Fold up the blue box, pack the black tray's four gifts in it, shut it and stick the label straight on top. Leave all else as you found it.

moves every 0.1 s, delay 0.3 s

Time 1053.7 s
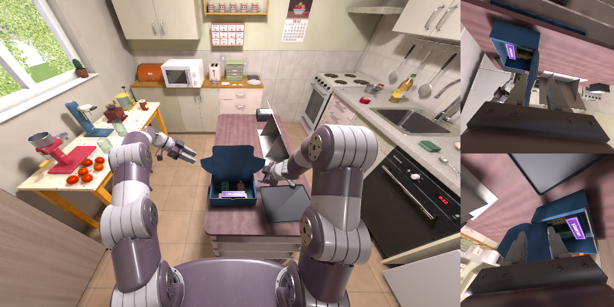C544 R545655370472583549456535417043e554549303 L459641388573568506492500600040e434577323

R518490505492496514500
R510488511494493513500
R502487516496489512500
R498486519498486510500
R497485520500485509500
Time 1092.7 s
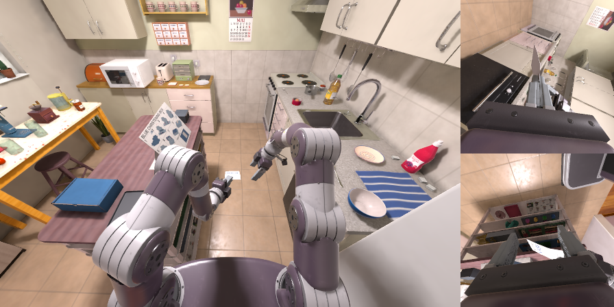C544 R533654376462593503496502400080e553560318 L503652365542531585500406534000e477566308

B472527500
B482517500
B492508500
B499505500
B501508500
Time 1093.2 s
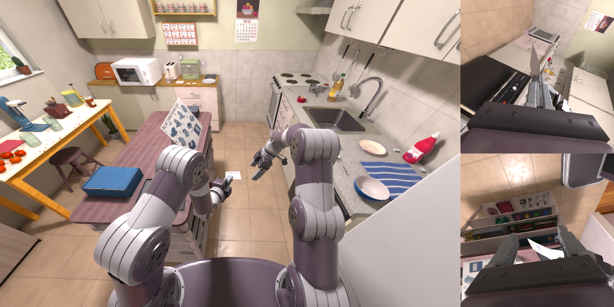C544 R534654377463593503496502400080e554561319 L505652366543531585500406534000e477566309

B501515499
B501523499
B501530500
B500536500
B501541500
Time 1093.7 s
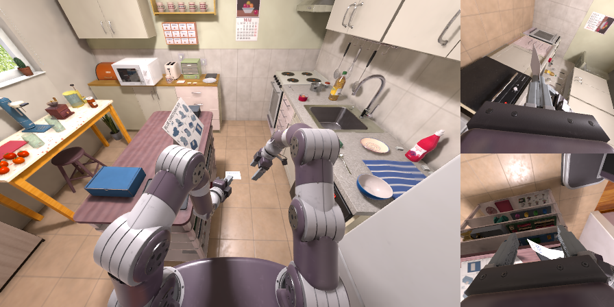C544 R533654376462592503496501400080e551561317 L503652365542531585501406534000e474566306

B501546500
B502551500
B502556500
B502561500
B501565500
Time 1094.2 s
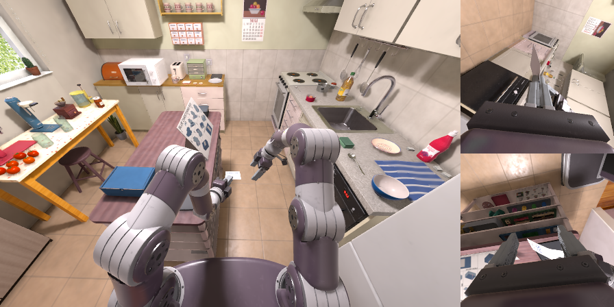C544 R533654376462593503496502400080e554561317 L504652366542531585500406534000e477566306

B502567499
B502569499
B502571500
B502573500
B502574500
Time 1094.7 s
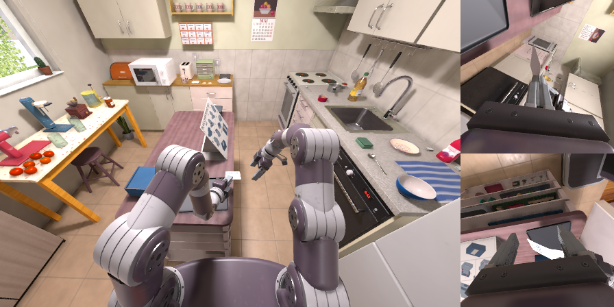C544 R534654376463593503496502400080e556561317 L504652366542531585500406534000e479566307

B502574500
B502573500
B502572499
B502570499
B502568500
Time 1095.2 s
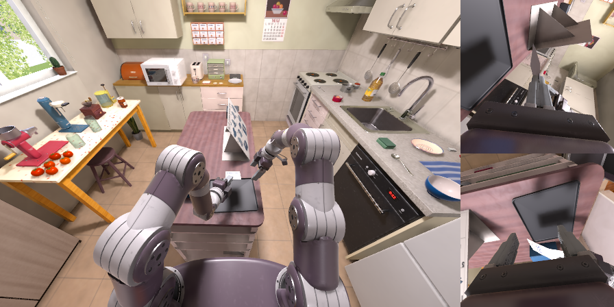C544 R534654376463593503496502400080e556561317 L504652366542531585500406534000e479566306

B502565500
B502561500
B501557500
B501553500
B501548499
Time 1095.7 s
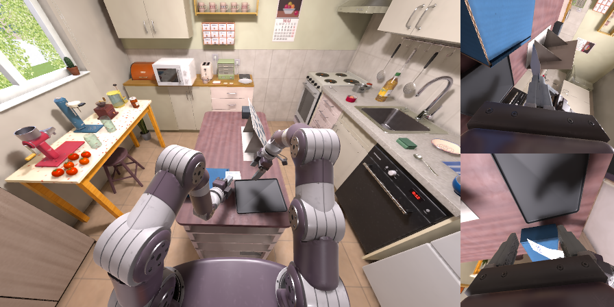C544 R534654376463593503496502400080e556561317 L504652366542531585500406534000e479566306

B502542500
B501536500
B501531500
B501524500
B501518500
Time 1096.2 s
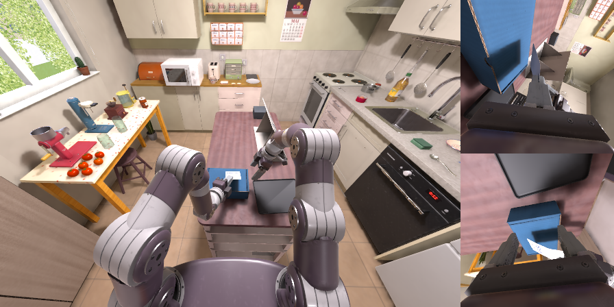C544 R534654376463593503496502400080e555561317 L504652366542531585500406534000e478566307

B500511500
hold
hold
hold
hold
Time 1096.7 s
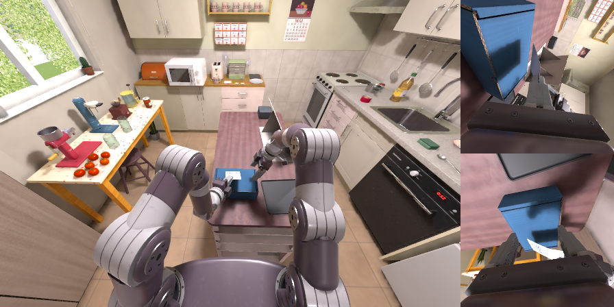C544 R534654376463593503496502400080e553561317 L504652365542531585500406534000e476566306

hold
hold
R500499501500500500490 L506500506500501500500
R502499504500500500470 L514502514500503500500
R503499508 L518507518500504500500
